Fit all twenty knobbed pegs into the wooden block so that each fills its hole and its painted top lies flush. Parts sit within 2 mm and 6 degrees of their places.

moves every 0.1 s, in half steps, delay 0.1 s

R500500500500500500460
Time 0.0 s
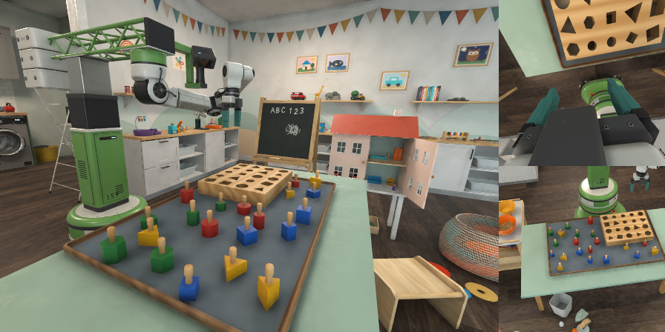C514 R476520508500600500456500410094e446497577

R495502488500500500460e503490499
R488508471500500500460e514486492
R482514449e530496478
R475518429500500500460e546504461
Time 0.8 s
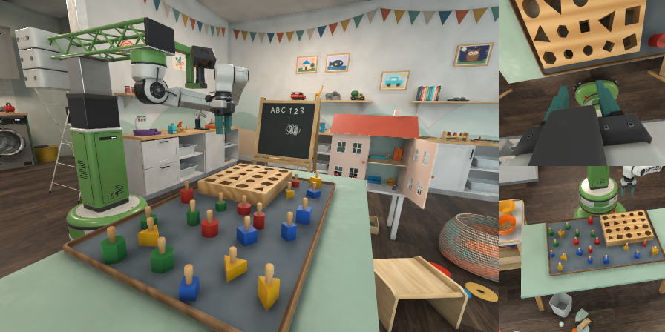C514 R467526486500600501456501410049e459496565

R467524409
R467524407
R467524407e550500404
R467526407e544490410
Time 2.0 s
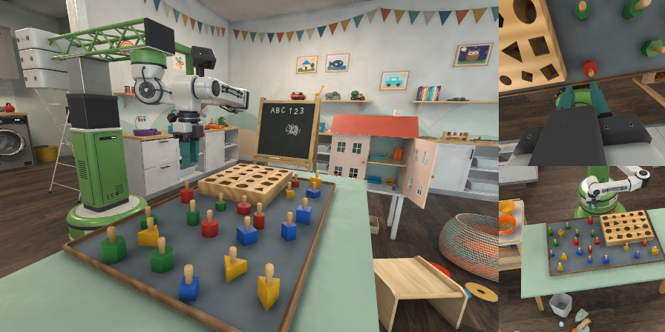C514 R446546429500600501456501410032e482490504

R494530478
R497520489
R499510497
hold
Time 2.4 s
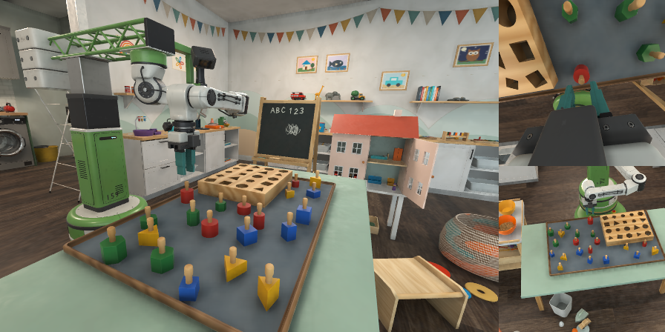C514 R445552424500600501456501410032e481494498

hold
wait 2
R499516502
R499534502
R499542502
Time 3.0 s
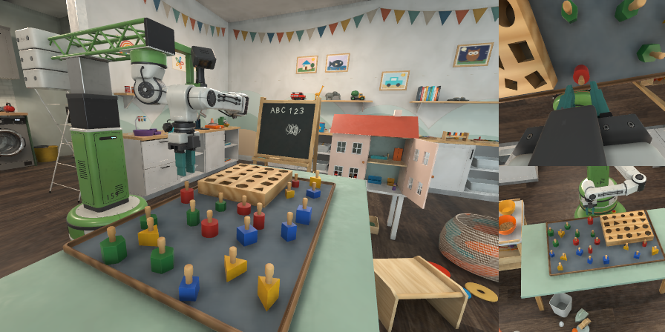C514 R445553424500600500456500410032e481496498

R499540502500500500484e497520505
R501532503e499510506
R500520500
R500508500
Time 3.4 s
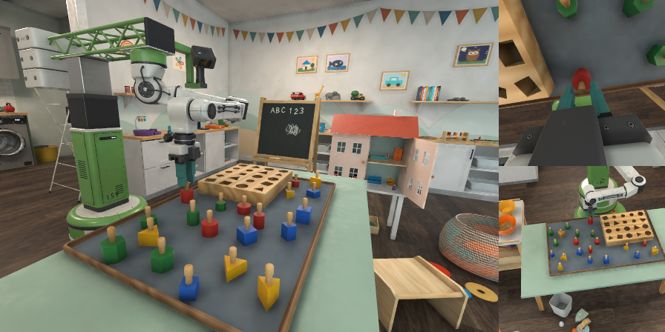C514 R445562425500600500456500410032e481500499

R500502500
hold
R500500500500500500484
hold
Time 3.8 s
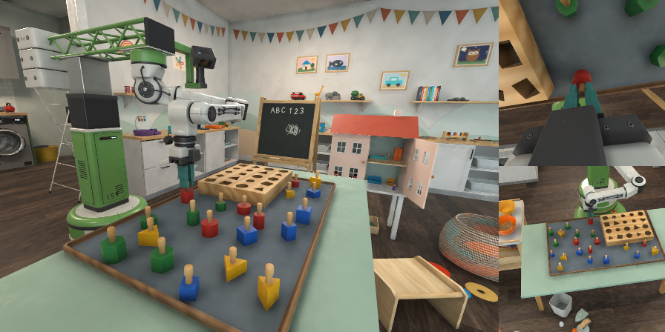C514 R445563425500600500456500410016e481500499

hold
hold
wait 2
R500482500
R500460500
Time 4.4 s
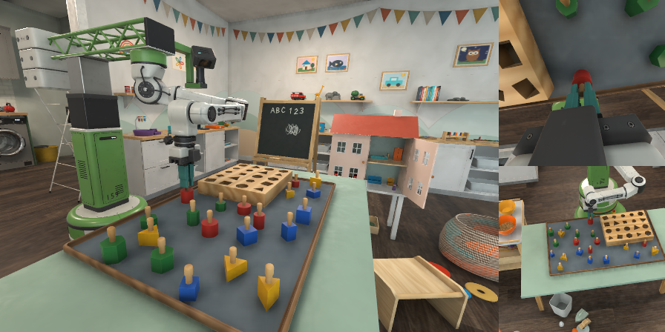C514 R445563425500600500456500410012e481500499

R500438500
R504426502
R523420503e507452513
R548424508e505454528
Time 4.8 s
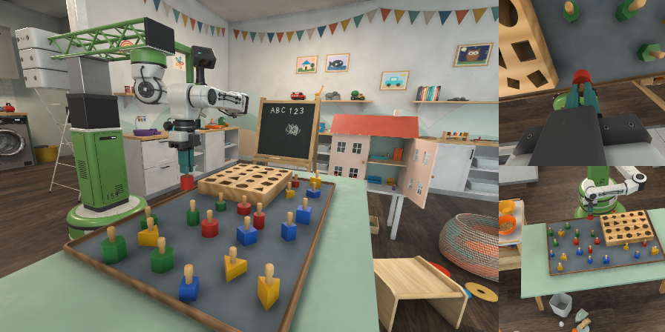C514 R446549425500600500456500410012e481494499

R572446514e504464543
R591472517
R599490520
R600496518
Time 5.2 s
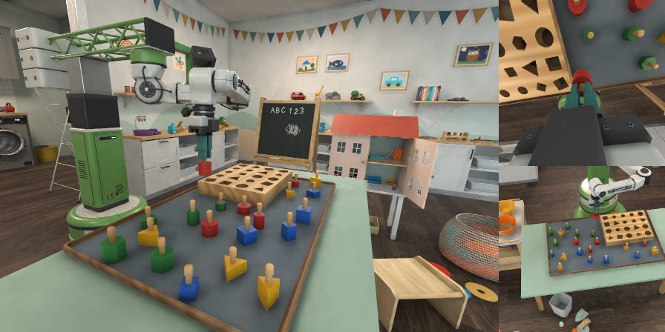C514 R462539428500600500456500410012e482487507

R600504518
R597510519e497500526
R582522517e497506521
R563534514e498514512
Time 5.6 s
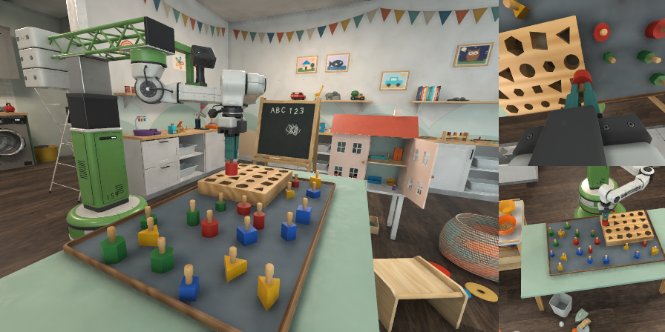C514 R483541432500600500456500410012e482487513

R536536506e499516506
R513530500
R503520499
R500512500
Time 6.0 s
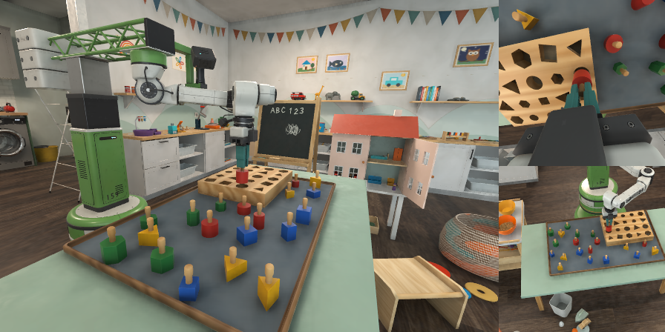C514 R490548433500600500456500410012e481490515

hold
hold
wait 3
R500502500
R500506500
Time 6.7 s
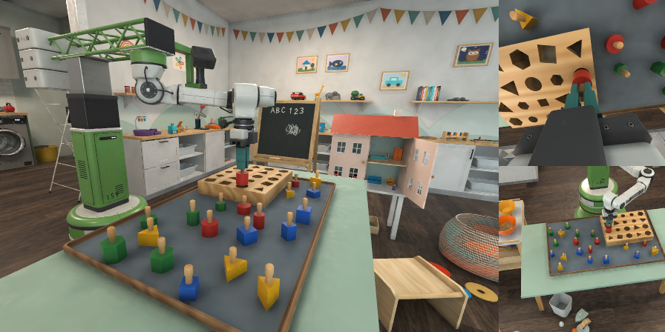C514 R490549433500600500456500410012e481491515

R500514500
R499520502
R499526502
R500532500
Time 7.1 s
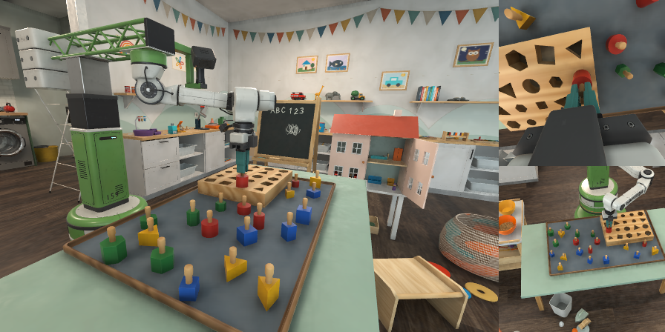C514 R490553433500600500456500410012e481493515

R500534500
R500534500
R500526500e498510499
R500516500e499502502
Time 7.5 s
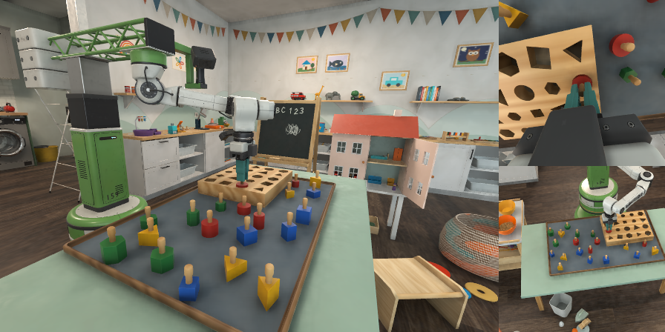C514 R490560433500600500456500410012e481498515

R498506499
hold
hold
R500504500498500499510
hold
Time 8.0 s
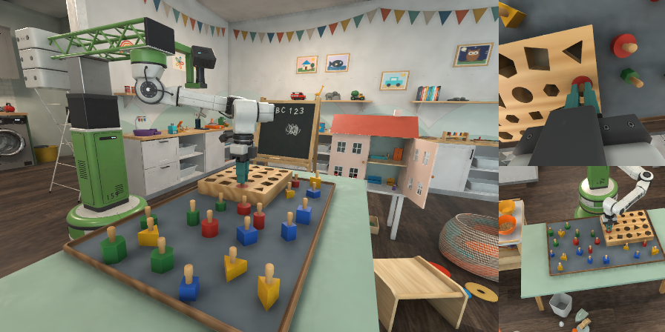C514 R490561433500600500456500410012e481498515

hold
hold
hold
hold
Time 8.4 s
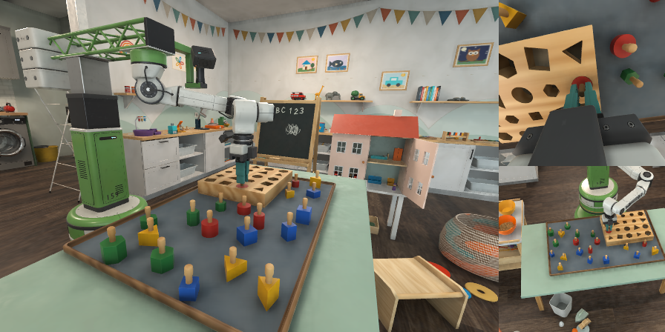C514 R490561433500600500456500410019e480498515

hold
hold
R497480501500500500510
R498462499
R497446489
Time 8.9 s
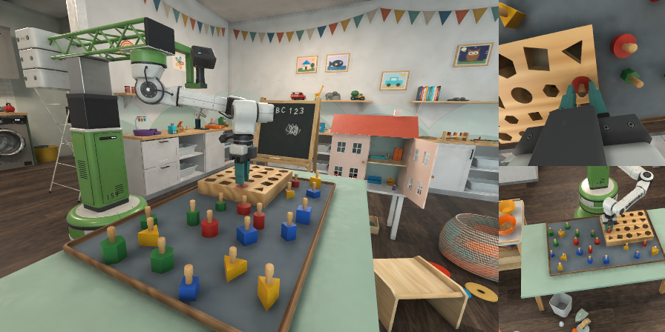C514 R490560433500600500456500410031e481498515

R491440470
R480450444e508466443
R475468420
R471484407
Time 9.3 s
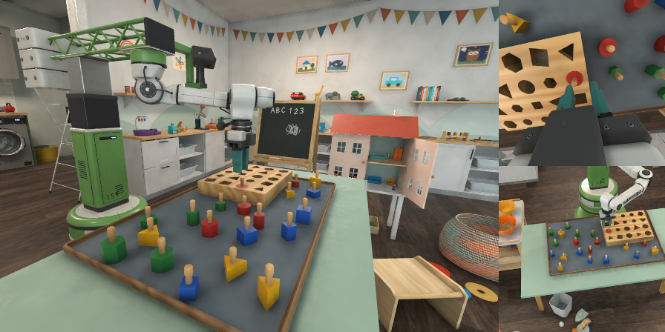C514 R488549427500600500456500410032e482491509

R470494404
R468500403e490496406
R470500404e485492403
R470500404e479496409
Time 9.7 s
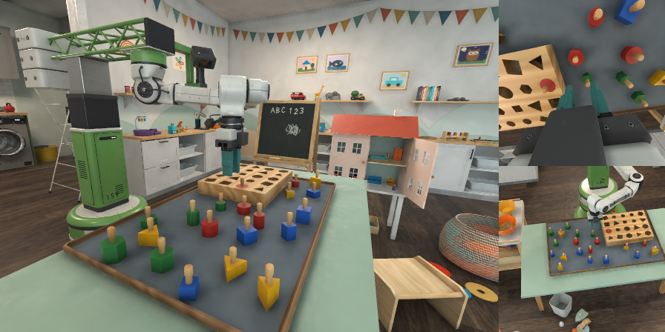C514 R482547406500600500456500410032e481490489

R469500406e473500403
R470504409e468500408
R474508418e467500418
R480514437
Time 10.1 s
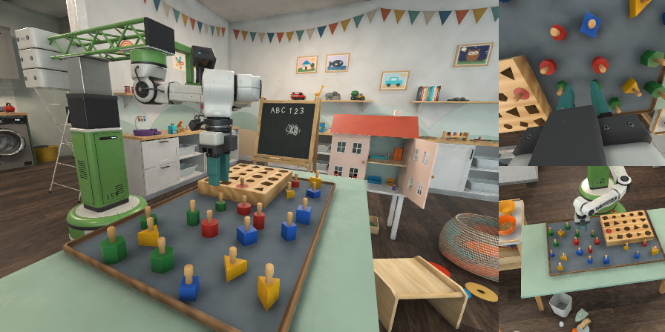C514 R475548386500600500456500410032e475489468

R485518456
R493518476
R497512489
R499506497
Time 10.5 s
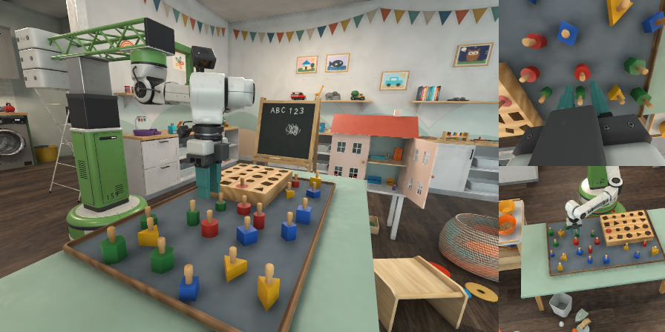C514 R472551375500600500456500410032e470491458

hold
hold
hold
hold
R502514501
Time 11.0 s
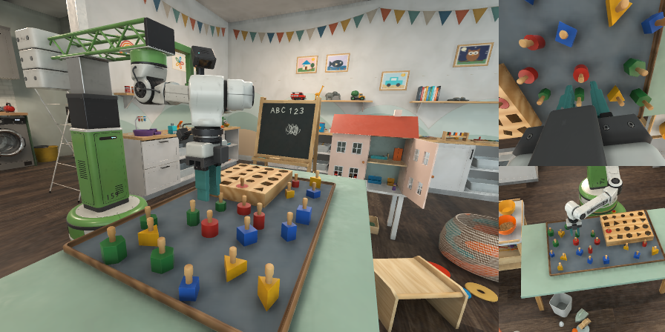C514 R471552375501600500456500410032e469492458

R501528503
R499536502
R500534500
R500534500
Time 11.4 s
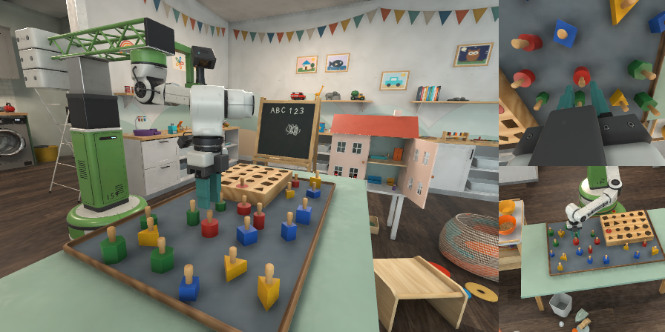C514 R472558375500600500456500410032e469494458

R499532502500500500484
R500524500
R500518500
R500510500
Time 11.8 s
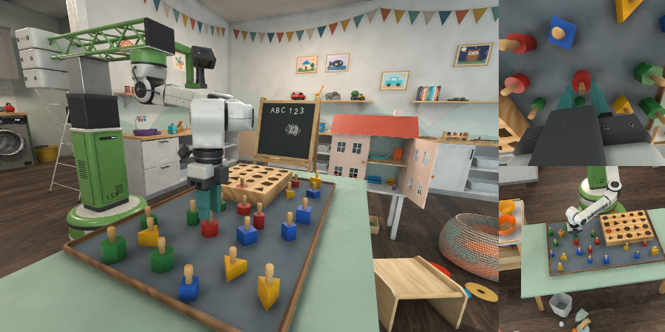C514 R472564375500600500456500410031e469498458

hold
hold
R500498500500500500484
hold
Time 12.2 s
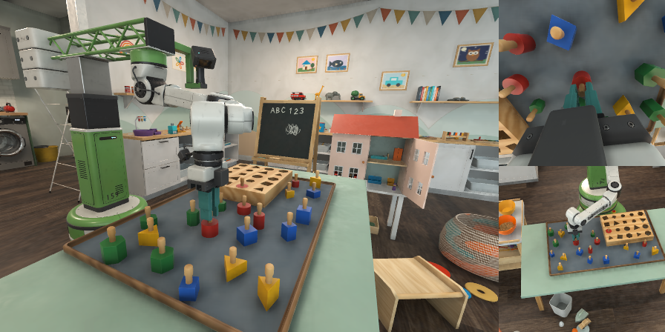C514 R472565375500600500456500410013e468499458

hold
hold
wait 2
R500482500e503484499
R500462500e505472503
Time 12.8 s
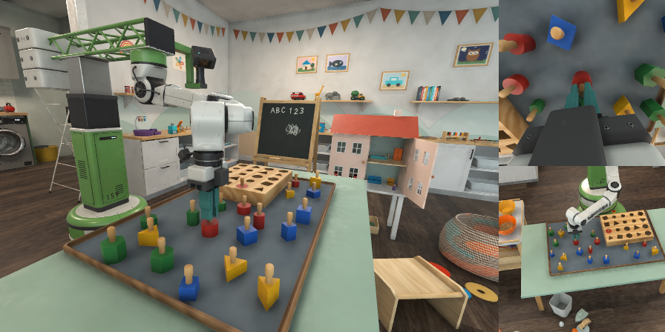C514 R472565375500600500456500410012e468499458

R501438503
R502424505
R507418524
R517424548
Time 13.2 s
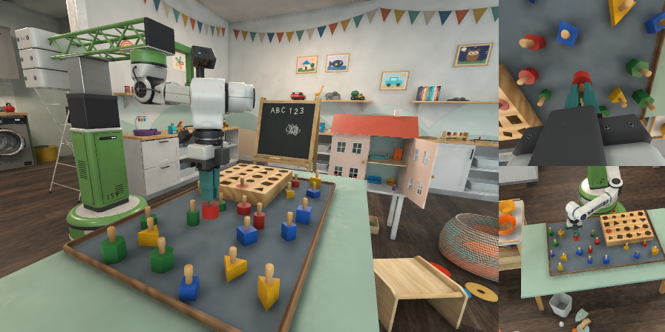C514 R472551376501600499456500410012e470492459

R528448574e535472574
R534472589e536482585
R536490597e532496592
R535496599e526504598
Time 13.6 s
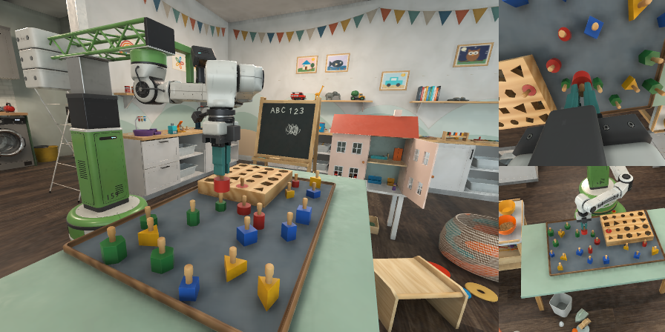C514 R478541393501600499456500410012e477486473

R537500600e521504600
R537500600e515502594
R535500599e508504593
R535498599e503502595
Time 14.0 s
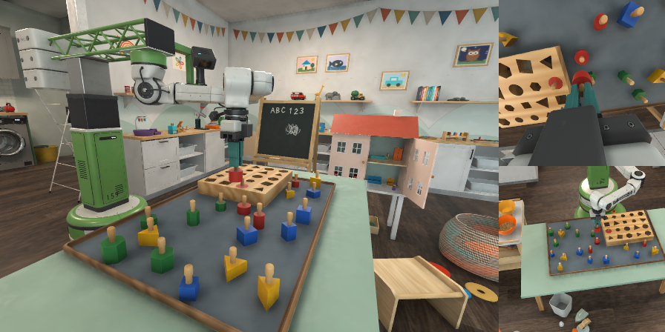C514 R487541414501600499456500410012e482487494

R537500600e498504592
R537500600e493500592
R536498597e489500587
R536500597e484500587
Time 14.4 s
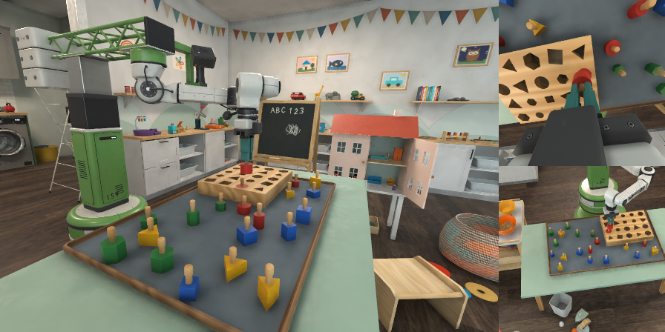C514 R495542436501600499456500410012e482487515

R536502597e480520578
R534510596e476536573
R529522582
R521532562
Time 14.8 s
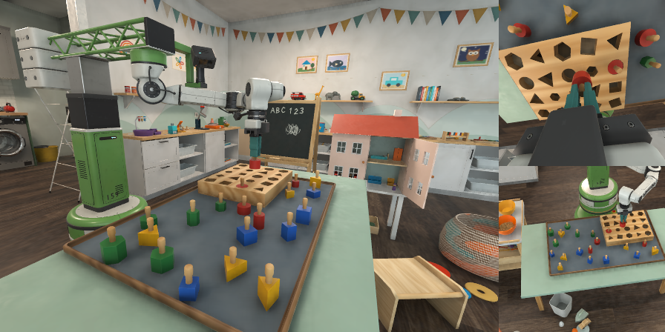C514 R502543456500600499456500410012e477492533

R513534534502500501500e490506522
R507532513e496498511
R501522503
R500512500
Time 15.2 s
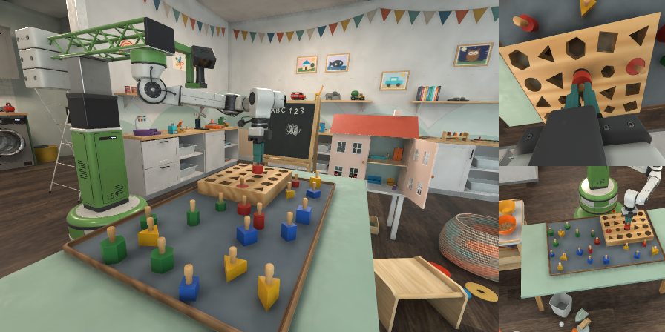C514 R505550463500600500456500410012e475494539

hold
hold
R498500499
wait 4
R500502500
R500506500
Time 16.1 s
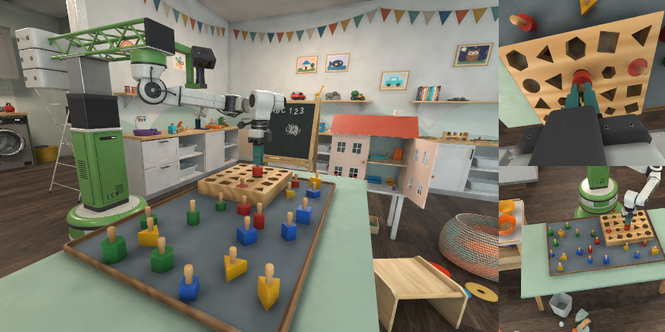C514 R505551462500600500456500410012e475495539

R500512500
R500518500
R500522500
R500524500
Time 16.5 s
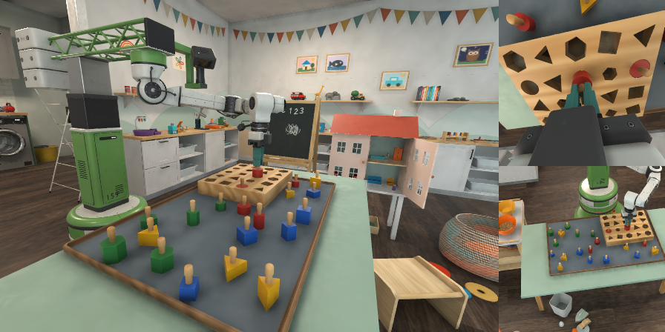C514 R505554462500600500456500410012e474497539

R499526502
R499526502
R498522499
R500514500
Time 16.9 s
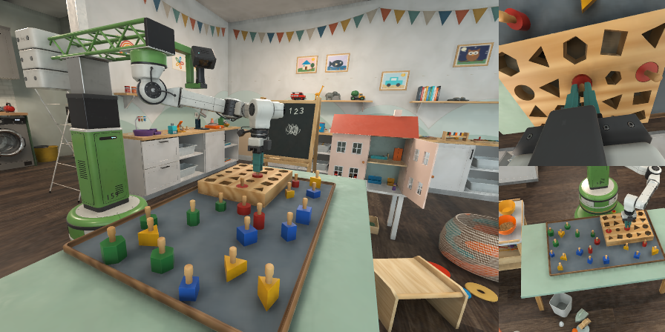C514 R505560463500600500456500410012e474500539

R500506500
R500504500
hold
hold
R500504500500500500510
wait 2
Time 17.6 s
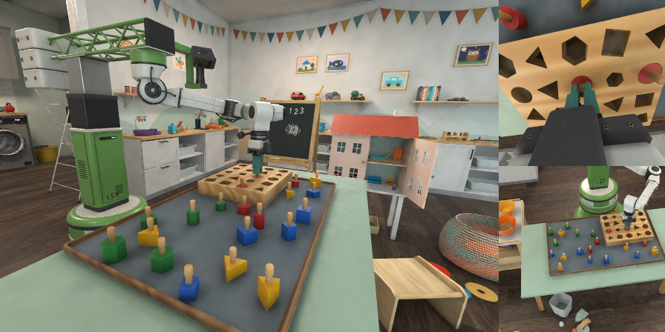C514 R505561463500600500456500410012e474501539

hold
hold
hold
hold
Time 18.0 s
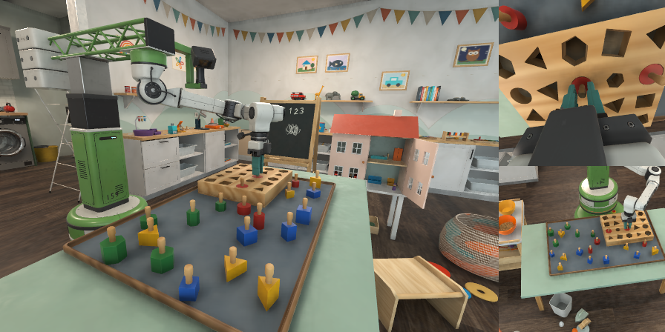C514 R505562463500600500456500410022e474501539

hold
R500480500500500500510
R499462497
R498446487e509466491
R493440471e515462476
